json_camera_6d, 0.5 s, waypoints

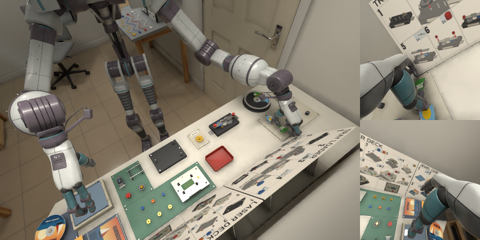R -278 199 589, 11 60 79, 21 76 -61, 119, tips 21 -14 152, 30 130 154, 6 130 155. L 512 46 945, 12 62 78, -56 -61 57, 28, tips 24 -25 133, 25 -92 135, 8 -54 93. Base. Camera 849, -11 -60 -79
{"right": {"position": [-0.278, 0.199, 0.589], "rotation": [0.971, -0.234, 0.047, 0.214, 0.764, -0.608], "gripper": 0.119, "thumb": [0.021, -0.014, 0.152], "index": [0.030, 0.130, 0.154], "middle": [0.006, 0.130, 0.155]}, "left": {"position": [0.512, 0.046, 0.945], "rotation": [-0.822, 0.501, -0.272, -0.558, -0.608, 0.566], "gripper": 0.028, "thumb": [0.024, -0.025, 0.133], "index": [0.025, -0.092, 0.135], "middle": [0.008, -0.054, 0.093]}, "base": [0.000, 0.000, 0.000]}

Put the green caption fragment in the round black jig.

{"right": {"position": [-0.278, 0.199, 0.589], "rotation": [0.971, -0.234, 0.048, 0.214, 0.764, -0.609], "gripper": 0.119, "thumb": [0.021, -0.014, 0.152], "index": [0.030, 0.130, 0.154], "middle": [0.006, 0.130, 0.155]}, "left": {"position": [0.512, 0.046, 0.945], "rotation": [-0.822, 0.501, -0.272, -0.558, -0.608, 0.566], "gripper": 0.018, "thumb": [0.025, -0.031, 0.133], "index": [0.026, -0.084, 0.134], "middle": [0.008, -0.054, 0.090]}, "base": [0.000, 0.000, 0.000]}
